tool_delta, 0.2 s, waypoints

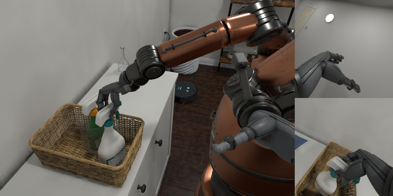R -129 475 558, -20 94 -27, -85 -3 52, 18, tips 13 22 105, 19 54 105, 3 52 106, -11 50 102. L 122 222 167, -73 -5 -68, -68 20 71, 81, tips 13 10 103, 18 -89 104, 3 -89 105, -11 -90 102. Camera 735, -1 60 80, 100 1 0

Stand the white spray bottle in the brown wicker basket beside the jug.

R499500501500499501488t500499500i500501500m500501500r500501500 L500500499499500500500
